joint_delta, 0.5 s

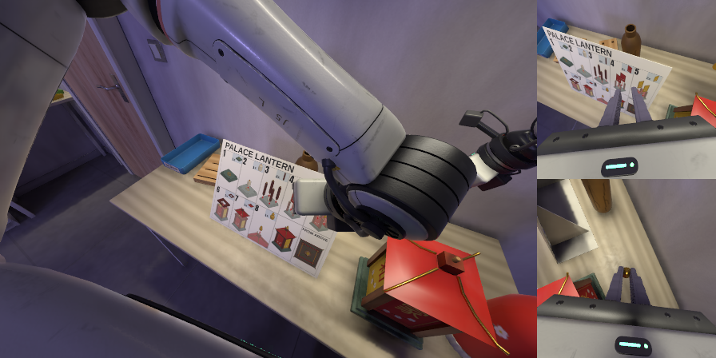R joints 105 52 -107 90 -77 65 -12, 566 -251 220, 24 24 -94, 73 -68 1, 15. L joints 129 0 -109 116 -89 80 130, 407 5 275, 55 18 -82, 32 -95 0, 24. Torso joints 395. Base. Camera 147 26 586, 67 22 -71, 31 -95 0

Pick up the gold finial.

R619634523722522598593485 L501500501500500500500500
